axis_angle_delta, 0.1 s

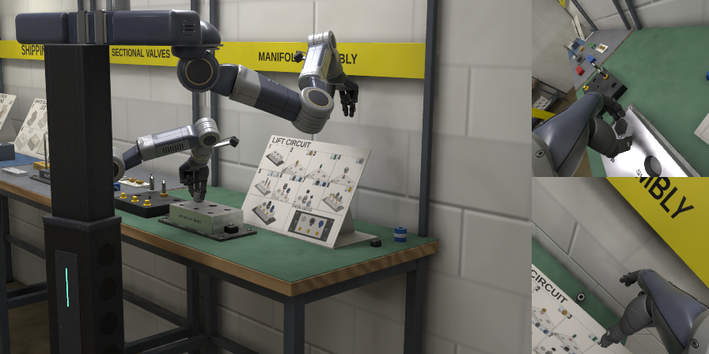R 604 -331 351, 0 0 -100, 100 -9 0, 96, tips 15 -12 123, 24 105 124, 6 106 125, -10 40 66, -21 39 60. L 438 68 92, 1 -1 -100, -49 -87 0, 39, tips 15 -20 124, 24 -74 125, 6 -74 126, -10 -41 66, -21 -40 59. Base. Camera -1381 -1355 571, 83 53 -18, 54 -84 0

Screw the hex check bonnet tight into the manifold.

right position: 0.0 0.0 0.0; thumb: 0.0 0.0 0.0; index: 0.0 0.0 0.0; middle: 0.0 0.0 0.0; ring: 0.0 0.0 0.0; little: 0.0 0.0 0.0
left position: 0.0 -0.1 0.1; rotation: 0.02 0.08 1.00 10.0; gripper: 3.1; thumb: 0.0 -0.3 0.1; index: 0.0 0.3 0.1; middle: 0.0 0.5 0.0; ring: 0.0 0.0 0.0; little: 0.0 0.0 -0.1
base: 0.0 0.0 0.0
